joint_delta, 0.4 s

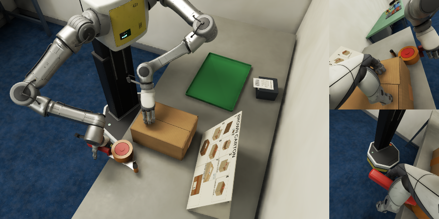R joints 2 72 -34 115 74 -75 -79, 352 -492 771, 5 -41 -91, -39 83 -40, 57, tips 13 14 134, 25 87 135, 6 87 135, -11 88 131. L joints 89 11 -104 112 32 -64 103, 448 -216 930, 1 0 -100, -78 63 -1, 68, tips 12 -9 134, 25 -94 135, 6 -93 135, -11 -94 131. Torso joints 782. Base. Camera 1049 -687 1992, -42 42 -80, 72 70 -1

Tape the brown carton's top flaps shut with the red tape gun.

R502483488461489513472501t500500500i500500500m500500500r500500500 L492498494492496507498507t500500499i500501500m501488502r500499500 B500500500
